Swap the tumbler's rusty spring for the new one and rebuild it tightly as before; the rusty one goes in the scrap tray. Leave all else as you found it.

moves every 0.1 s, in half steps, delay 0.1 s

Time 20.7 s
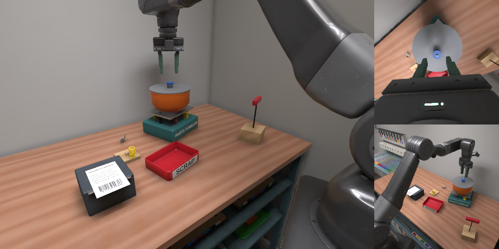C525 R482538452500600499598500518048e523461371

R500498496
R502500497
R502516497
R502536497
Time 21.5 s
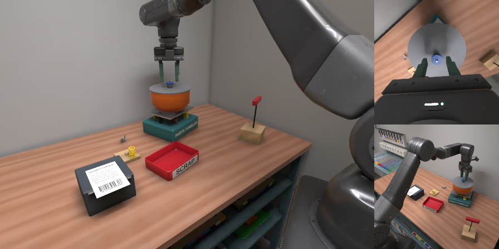C525 R482548452500600499598500518048e522464372

hold
R499498497502500501460
R499498497500500500460
R500498496500500500460
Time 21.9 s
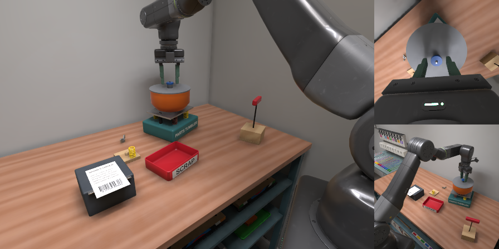C525 R482548452500600500598500518048e522463372

R501498498500500500460
R501498498500500500490
R501498498500500500490
R500498496500500500490
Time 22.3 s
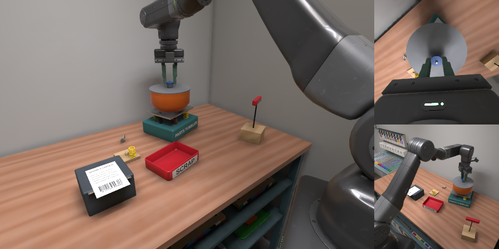C525 R482548452500600500598500518029e522464372

hold
hold
R501498498
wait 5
R501496494
hold
hold
hold
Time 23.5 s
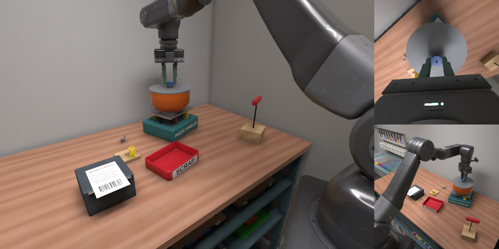C525 R482548451500600500598500518029e522463372

R500474496
R500450491
R501440473
R500446452
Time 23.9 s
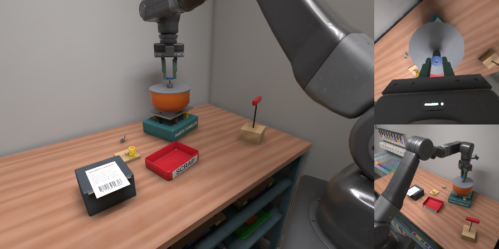C525 R482540449500600500598500518029e524459369

R499466426
R497488404
R498500395
R499506393
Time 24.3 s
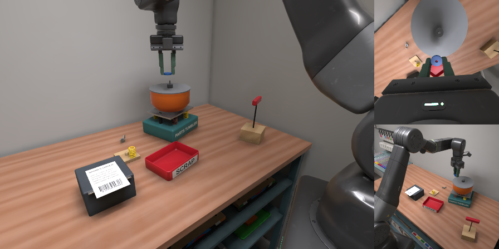C525 R482536433500600500598500518029e526450359

R501510394
R499514396
R499520398
R498524398
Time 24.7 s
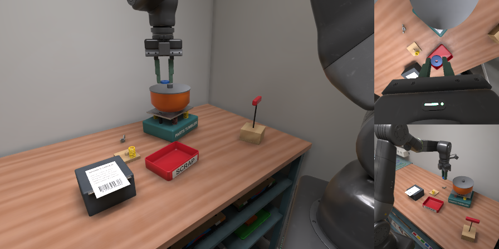C525 R481539410500600500598500518029e530440345

R500528399
R501532402
R500538403
R498544407
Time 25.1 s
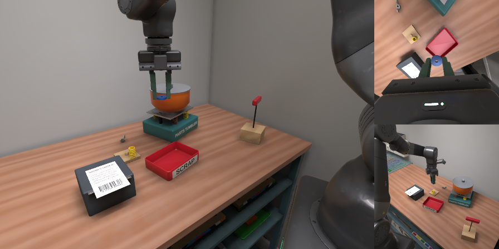C525 R481546388500600500598500518029e533435334

R499550409
R501554413
R501562418
R500570424
